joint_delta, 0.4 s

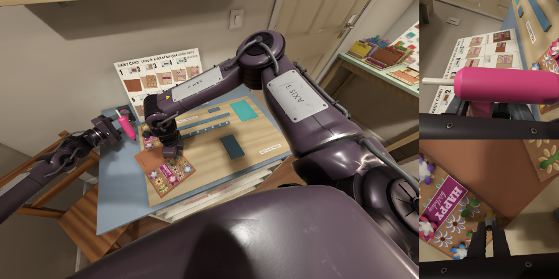R joints 101 9 -118 91 -64 10 109, 457 -6 40, 0 0 -100, 90 -44 0, 9. L joints 57 52 -79 78 1 34 -14, 659 136 144, 51 -85 -11, -21 0 -98, 48. Torso joints 699. Base. Head -23 55. Camera 123 -26 599, 53 -22 -82, -38 -92 0

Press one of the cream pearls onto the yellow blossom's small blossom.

R490499495497508488494515 L500500500501500500500499 B500500500
